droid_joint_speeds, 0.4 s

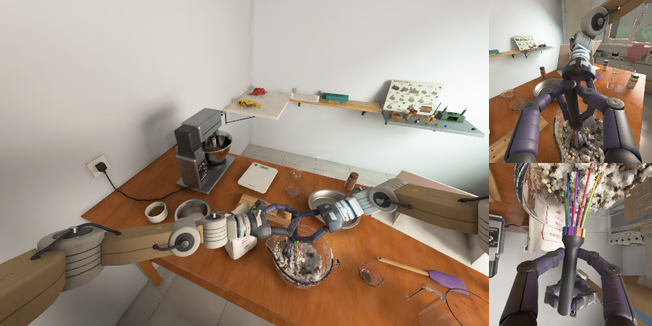R joints 73 35 -107 61 -29 56 -55, 426 -150 198, -15 86 -48, -99 -16 1, 14, tips 0 -15 145, 0 16 146. L joints 52 15 -89 84 3 0 146, 429 -135 275, 32 -94 -16, -95 -32 2, 15, tips 0 15 145, 0 -16 146. Torso joints 743. Base. Head 1 38. Camera 103 2 725, 79 2 -62, 3 -100 0

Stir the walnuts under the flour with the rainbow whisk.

[0.01, 0.35, -0.13, 0.19, -0.01, 0.11, -0.20, 1.00, 0.000, 0.000, 0.000, 0.000, 0.000, 0.000, -0.13, -0.38, -0.02, -0.17, 0.07, -0.20, -0.14, 1.00, 0.000, 0.000, 0.000, 0.000, 0.000, 0.000, 0.002, 0.000, 0.001, 0.002, 0.00, 0.00]
